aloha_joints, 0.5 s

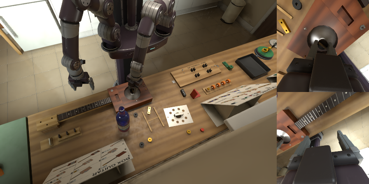R joints 52 11 29 115 0 25 -32, 247 -434 196, 0 -1 -100, -34 -94 0, 94. L joints -52 37 31 93 8 11 -16, 312 -145 89, 8 -14 -99, -87 -50 0, 35. Torso joints 732. Base. Camera 783 -357 948, -44 24 -86, 41 91 5
[-0.909, 0.638, 0.535, 1.616, 0.141, 0.188, -0.274, 0.37, 0.916, 0.184, 0.515, 2.002, -0.003, 0.432, -0.565, 1.00, 0.732, 0.000, 0.000, 0.000]

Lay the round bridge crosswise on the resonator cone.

[-0.909, 0.673, 0.541, 1.592, 0.144, 0.173, -0.268, 0.26, 0.916, 0.184, 0.515, 2.002, -0.003, 0.432, -0.565, 1.00, 0.732, 0.000, 0.000, 0.000]
